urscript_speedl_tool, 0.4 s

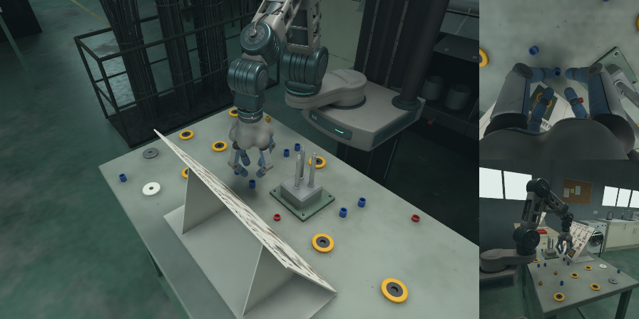R -1 576 639, 0 100 0, 59 0 -81, 38, tips 0 -28 157, 28 0 158, 0 28 158, -28 0 158. Base. Camera 1503, -4 65 76, 100 6 0

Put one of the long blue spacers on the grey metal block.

speedl(in_tool([-0.005, 0.001, 0.062, 0.00, 0.00, 0.00]), a=5)
rq_move(194)
set_thumb([0.000, 0.000, 0.000])
set_index([0.000, 0.000, 0.000])
set_middle([0.000, 0.000, 0.000])
set_ring([0.000, 0.000, 0.000])
set_base([0.000, 0.000, 0.000])
